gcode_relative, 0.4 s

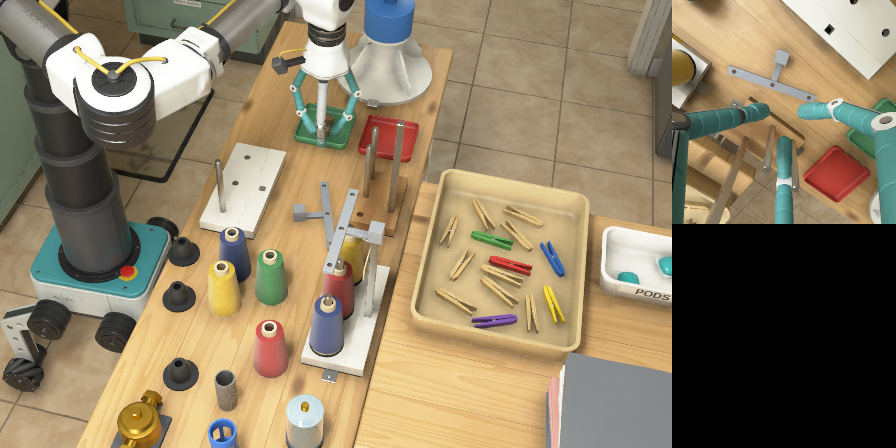R 573 -123 196, -1 -1 -100, -11 99 -1, 30, tips 0 -22 200, 18 11 199, -18 11 199. Base. Camera 779 -1216 1214, -10 65 -75, 98 19 3

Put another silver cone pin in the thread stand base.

G91 G1 X55.7 Y20.8 Z-43.9 A0.5 B0.2 C-5.9 S30.2
